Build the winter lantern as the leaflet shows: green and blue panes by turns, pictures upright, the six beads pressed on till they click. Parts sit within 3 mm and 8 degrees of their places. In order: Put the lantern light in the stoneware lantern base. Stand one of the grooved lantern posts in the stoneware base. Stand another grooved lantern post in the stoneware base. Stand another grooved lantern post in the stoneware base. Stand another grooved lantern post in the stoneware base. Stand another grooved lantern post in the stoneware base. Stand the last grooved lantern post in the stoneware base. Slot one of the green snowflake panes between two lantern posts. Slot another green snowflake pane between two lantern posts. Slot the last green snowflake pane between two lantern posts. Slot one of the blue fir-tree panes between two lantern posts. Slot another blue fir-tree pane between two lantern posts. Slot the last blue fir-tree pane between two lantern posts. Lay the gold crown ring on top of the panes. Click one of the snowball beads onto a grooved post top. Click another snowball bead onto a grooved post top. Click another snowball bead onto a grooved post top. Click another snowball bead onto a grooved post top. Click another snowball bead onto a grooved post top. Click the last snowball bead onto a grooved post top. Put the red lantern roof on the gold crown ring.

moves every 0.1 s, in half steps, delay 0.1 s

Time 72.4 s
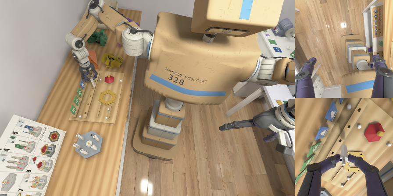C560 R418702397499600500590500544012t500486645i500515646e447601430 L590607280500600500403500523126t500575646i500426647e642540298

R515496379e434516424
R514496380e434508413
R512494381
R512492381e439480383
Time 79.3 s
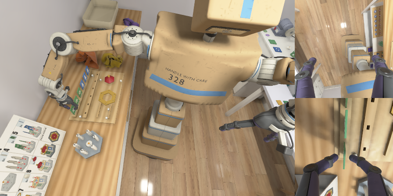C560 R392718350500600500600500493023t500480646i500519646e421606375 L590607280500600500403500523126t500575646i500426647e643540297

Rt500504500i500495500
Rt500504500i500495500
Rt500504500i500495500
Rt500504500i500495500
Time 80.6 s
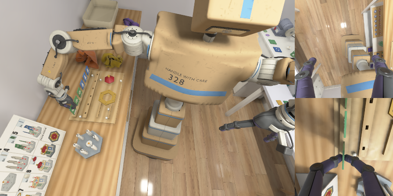C560 R392715350500600500600500493000t500491645i500506646e421605376 L590607280500600500403500523126t500575646i500426647e643540297

R499428482500492500500
R498428455500482500500t500515493
R498436426501472499500
R505452408501464499500
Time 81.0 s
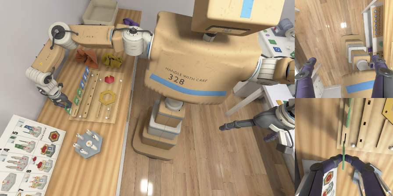C560 R391701343500600499600500504000t500491645i500506646e421601379 L590607281500600500403500523126t500575646i500426647e643540297

R517464397501456501500
R535470399501454501500
R550472409500454500500
R566472413500452500500
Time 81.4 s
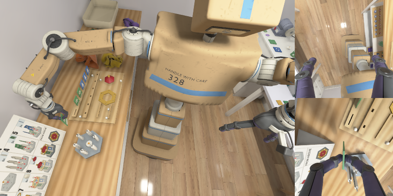C560 R395694321500600500593500536000t500491645i500506646e421600364 L590607280500600500403500523126t500575646i500426647e643540297

R571474419500456500500
R572474416500454500500
R566476419500454500500
R560478419500458500500
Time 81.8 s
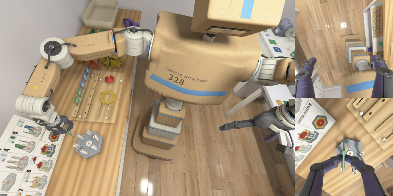C560 R410689302500600500575500566000t500491645i500506646e424598351 L590607280500600500403500523126t500575646i500426647e643539298

R549486427500462500500
R533498445499472499500
R519508470499484499500
R509506489
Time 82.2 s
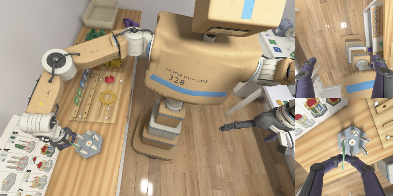C560 R419688287500600500556500583000t500491645i500506646e432597335 L590607280500600500403500523126t500575646i500426647e643539298

R504500499499498501500
hold
hold
hold
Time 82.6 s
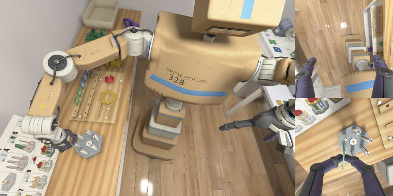C560 R419689286500600500555500584000t500491645i500506646e432597334 L590607280500600500403500523126t500575646i500426647e643539298

R503498503501502499500
R504500504
R507504504
R504506504
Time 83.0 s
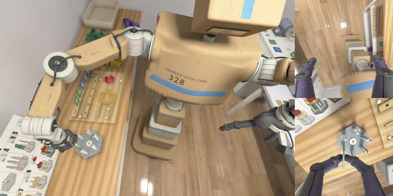C560 R419689286501600500555499583000t500491645i500506646e433598334 L590607280500600500403500523126t500575646i500426647e643539298

R503508503
R503508503
R503506503
R503504503
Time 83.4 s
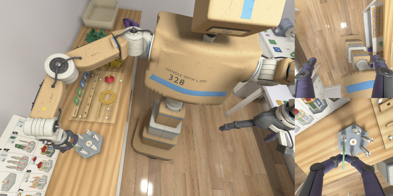C560 R419692286501600501555499583000t500491645i500506646e433599333 L590607280500600500403500523126t500575646i500426647e643539298

R503506503
R503506503
R504504501
R504504501
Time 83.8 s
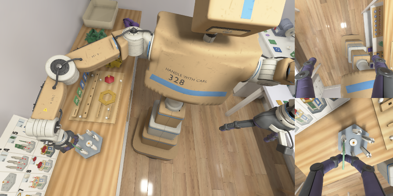C560 R419694286501600501555499583000t500491645i500506646e433600333 L590607280500600500403500523126t500575646i500426647e643539298

hold
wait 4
R504496504
hold
hold
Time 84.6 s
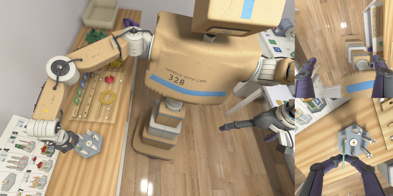C560 R419695286501600500555499583000t500491645i500506646e433601333 L590607280500600500403500523126t500575646i500426647e643539298

hold
R503512503
R503528503
R503542503
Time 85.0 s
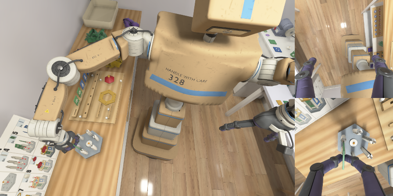C560 R419697287501600501556499583000t500491645i500506646e433602333 L590607280500600500403500523126t500575646i500426647e643539298

R504550501
R504550501500500500500
R503546503
R503536503
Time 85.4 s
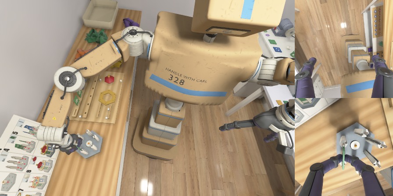C560 R419710286501600501555498583000t500491645i500506646e438611329 L590607280500600500403500523126t500575646i500426647e643539298

R503528503
R503518503
R503510503
hold
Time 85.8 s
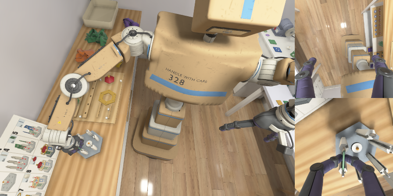C560 R419715287501600501555498583000t500491645i500506646e440614327 L590607280500600500403500523126t500575646i500426647e643539298

R503498503
hold
hold
Rt500512494i500483491
R503494503t500504498i500494497
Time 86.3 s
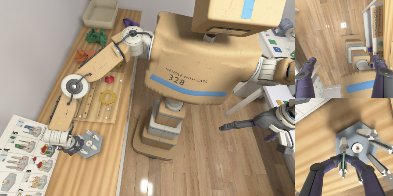C560 R419716286501600501555499583000t500491645i500506646e441615327 L590607280500600500403500523126t500575646i500426647e643539298

R504492504t500499500i500501500
Rt500497500i500503500
R503494503t500495500i500504500
R503490503t500488500i500512500
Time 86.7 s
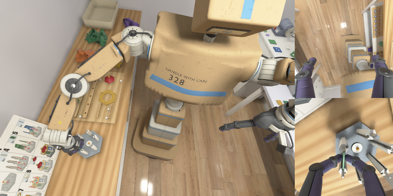C560 R419715287501600501555499583004t500489645i500509646e440615327 L590607280500600500403500523126t500575646i500426647e643539298

R503472503t500491500
R503452506t500495501
R500438520500506500500
R491434540500514500500
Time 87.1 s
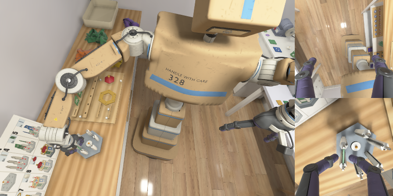C560 R419707288501600501557499582024t500479646i500520646e435608332 L590607280500600500403500523126t500575646i500426647e643539298

R481450569500524500500
R474474596501534499500
R468494610501540499500
R465508616500542500500
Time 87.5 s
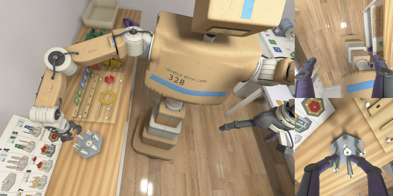C560 R413701307501600501575499566024t500479646i500520646e424604352 L590607280500600500403500523126t500575646i500426647e643539298

R465512613500542500500
R465512616500542500500
R466512614500542500500
R466512614500542500500
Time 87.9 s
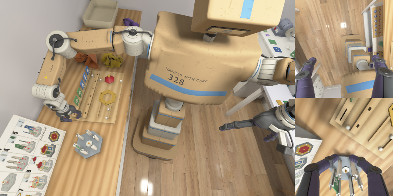C560 R406704329500600500591500543024t500479646i500520646e421603369 L590607280500600500403500523126t500575646i500426647e643539298

R465512616500542500500
R464512617500542500500
R468514610500540500500
R472520597500536500500
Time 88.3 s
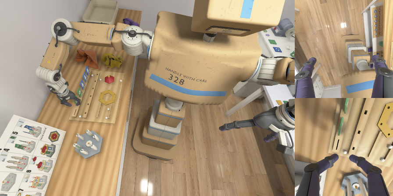C560 R397708357500600500600500508024t500479646i500520646e422600388 L590607280500600500403500523126t500575646i500426647e643540297

R479526573500526500500
R488530545499516501500
R497534520
R500534506
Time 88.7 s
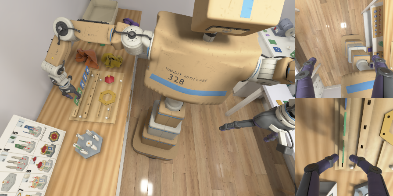C560 R393715368500600499600500494024t500479646i500520646e422601389 L590607280500600500403500523126t500575646i500426647e643540297

R501520501501500501500
hold
hold
hold
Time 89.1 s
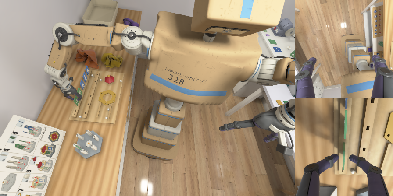C560 R393718368500600500600500494024t500479646i500520646e422603387 L590607280500600500403500523126t500575646i500426647e643540297

hold
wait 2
R501498499
hold
hold
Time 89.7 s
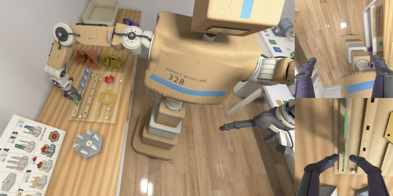C560 R393719367500600500600500494024t500479646i500520646e422603386 L590607280500600500403500523126t500575646i500426647e643540297

hold
R503494503t500506500i500496501
R503494506
Rt500506500i500495500
Rt500506500i500494500
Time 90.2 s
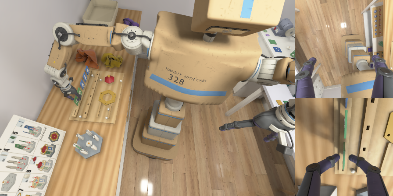C560 R393718368500600500600500494016t500485646i500517647e422603387 L590607280500600500403500523126t500575646i500426647e643540297

Rt500506500i500494500
Rt500506500i500494500
Rt500506500i500494500
Ri500494500
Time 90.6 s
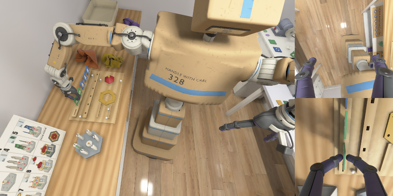C560 R393718368500600500600500494003t500492646i500511647e422603387 L590607280500600500403500523126t500575646i500426647e643540297

Rt500503498i500494497
Rt500509495i500485492
Rt500516491i500477487
R503494500t500517490i500476486
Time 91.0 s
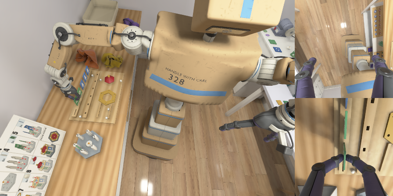C560 R393718368500600500600500494000t500493646i500509646e422603387 L590607280500600500403500523126t500575646i500426647e643540297

R503476500t500517491i500476487
R504458501
R514446494
R527442482e508486534
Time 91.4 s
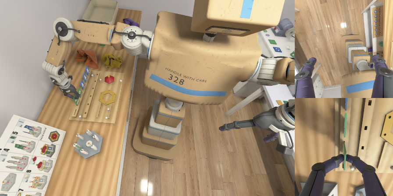C560 R393713368500600500600500494000t500494645i500509646e422601390 L590607280500600500403500523126t500575646i500426647e643540297

R548444464e508492528
R570452446e507494513
R578462434e497500491
R580468427
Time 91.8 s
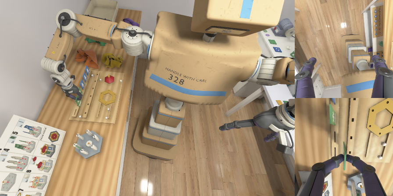C560 R405702358499600500600501494000t500494645i500509646e424598397 L590607280500600500403500523126t500575646i500426647e643540298

R577472422
R573472420
R567472414
R562472411
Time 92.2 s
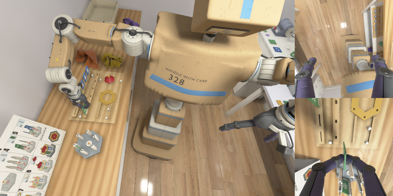C560 R422695338499600500600501494000t500494645i500509646e421600385 L590607280500600500403500523126t500575646i500426647e642540298

R556472406
R549472404e501502401
R541472401e508494400
R535474401e517490397
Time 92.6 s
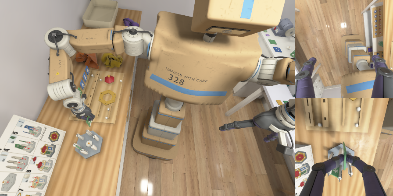C560 R432690319500600500600500494000t500494645i500509646e421601369 L590607280500600500403500523126t500575646i500426647e643539298

R531478406e524482404
R526486415e528474411
R518498441e526478432
R510504465
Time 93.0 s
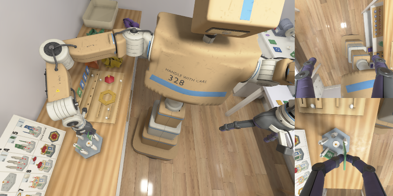C560 R437688298500600501600500494000t500494645i500509646e427596345 L590607280500600500403500523126t500575646i500426647e643540298

R504504484
hold
R503496503
hold
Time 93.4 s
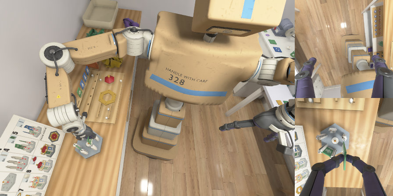C560 R438689296500600500600500494000t500494645i500509646e428596343 L590607280500600500403500523126t500575646i500426647e643539297

hold
hold
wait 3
R503500506500500497500
R500504506499500493500
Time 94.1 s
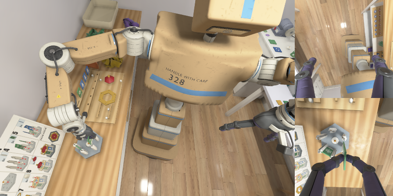C560 R438689296500600500600500494000t500494645i500509646e427596343 L590607280500600500403500523126t500575646i500426647e643539297

R499506504500498492500
R500506503
R503506503
R503508503
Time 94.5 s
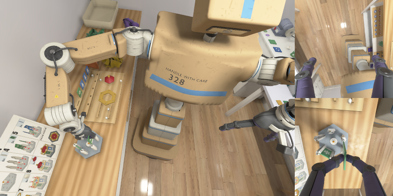C560 R437691296505600500600495495000t500494645i500509646e427597344 L590607280500600500403500523126t500575646i500426647e643539297

R503508503
R503506503
R501504501
R503504500
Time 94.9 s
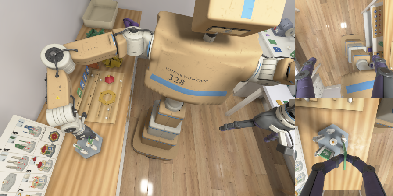C560 R437693296505600500600495495000t500494645i500509646e427598343 L590607280500600500403500523126t500575646i500426647e643539297

R504506501
R503506503
R503504503
hold
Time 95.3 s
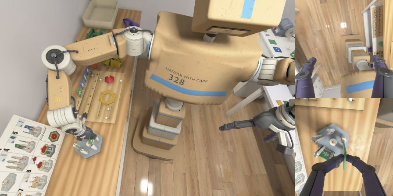C560 R437695296505600500600495495000t500494645i500509646e428599343 L590607280500600500403500523126t500575646i500426647e643539297

hold
R501512501
R501528501
R501542501
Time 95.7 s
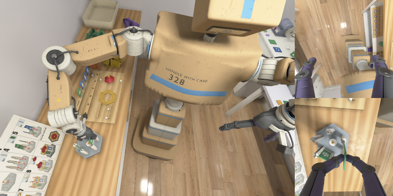C560 R437697296505600500600495495000t500494645i500509646e428600342 L590607280500600500403500523126t500575646i500426647e643539297

R504550501
R503552503
R503548503
R503536503
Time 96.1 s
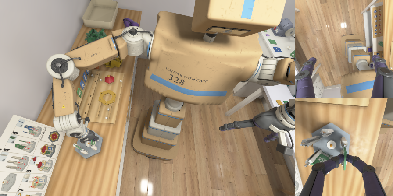C560 R437709296505600501600495495000t500494645i500509646e430608339 L590607280500600500403500523126t500575646i500426647e643539297

R503528503
R501520501
R501512501
hold
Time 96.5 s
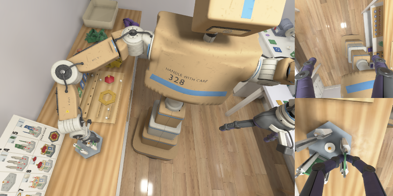C560 R437716296505600501600495495000t500494645i500509646e431611338 L590607280500600500403500523126t500575646i500426647e643539297

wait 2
Rt500512494i500481490
R503498503t500504498i500493497
R503496503t500499500i500501500
Rt500497500i500503500
R501496501t500495500i500504500
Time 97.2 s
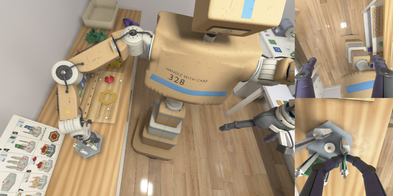C560 R437716296505600500600495495001t500493646i500510647e431611338 L590607280500600500403500523126t500575646i500426647e643539297

R503490503t500486500i500511500
R503472503t500488500i500509500
R501454504t500493500i500506500
R496438518
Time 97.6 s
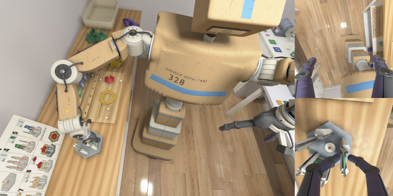C560 R437712296505600500600495495023t500480646i500519646e430608340 L590607280500600500403500523126t500575646i500426647e643539297

R486434537e476456541
R470448566
R458470592
R451486607
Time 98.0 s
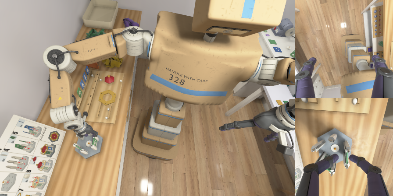C560 R433702304504600500600496495024t500480646i500520646e425602349 L590607280500600500403500523126t500575646i500426647e643539297

R449498608500502500500
R449504608501502501500
R452504608501500501500
R451504610500500503500
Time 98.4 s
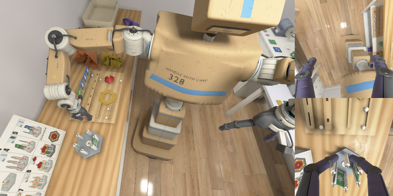C560 R420701331504600500600496494024t500480646i500520646e421600378 L590607280500600500403500523126t500575646i500426647e643539297

R451506607
R449506608e516500577
R451504607500500503500e518500572
R449506608e521500564
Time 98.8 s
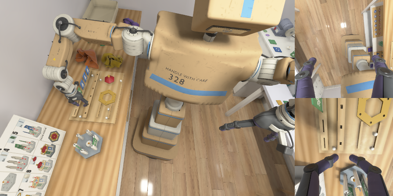C560 R410703352503600500600497494024t500480646i500520646e423600393 L590607280500600500403500523126t500575646i500426647e643539297

R449508608501502504500e518498550
R452514603e514500534
R458524594
R470538566500500503500
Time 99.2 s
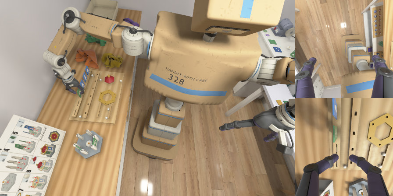C560 R398706378502600500600498493024t500480646i500520646e428600405 L590607280500600500403500523126t500575646i500426647e643540297

R483546539e488506470
R493542518e483502457
R500534506500500503500e486504460
R504520501
